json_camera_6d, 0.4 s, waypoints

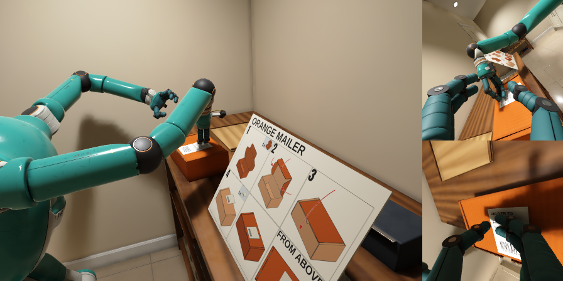R -38 -14 1050, -6 60 79, 23 78 -58, 7, tips 0 -12 145, 12 12 146, -12 12 146. L -167 -133 1088, 50 29 -81, -53 85 -2, 50, tips 0 34 146, 12 -33 147, -12 -33 147. Base. Camera 1333, -8 -93 -37
{"right": {"position": [-0.038, -0.014, 1.050], "rotation": [0.972, -0.143, 0.186, 0.226, 0.785, -0.578], "gripper": 0.007, "thumb": [0.000, -0.012, 0.145], "index": [0.012, 0.012, 0.146], "middle": [-0.012, 0.012, 0.146]}, "left": {"position": [-0.167, -0.133, 1.088], "rotation": [-0.682, -0.443, -0.582, -0.531, 0.847, -0.023], "gripper": 0.050, "thumb": [0.000, 0.034, 0.146], "index": [0.012, -0.033, 0.147], "middle": [-0.012, -0.033, 0.147]}, "base": [0.000, 0.000, 0.000]}

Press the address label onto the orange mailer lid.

{"right": {"position": [-0.034, 0.001, 1.050], "rotation": [0.970, -0.146, 0.193, 0.232, 0.783, -0.576], "gripper": 0.007, "thumb": [0.000, -0.012, 0.145], "index": [0.012, 0.011, 0.146], "middle": [-0.012, 0.012, 0.147]}, "left": {"position": [-0.167, -0.132, 1.088], "rotation": [-0.681, -0.443, -0.582, -0.531, 0.847, -0.023], "gripper": 0.050, "thumb": [0.000, 0.035, 0.146], "index": [0.012, -0.033, 0.147], "middle": [-0.012, -0.033, 0.147]}, "base": [0.000, 0.000, 0.000]}
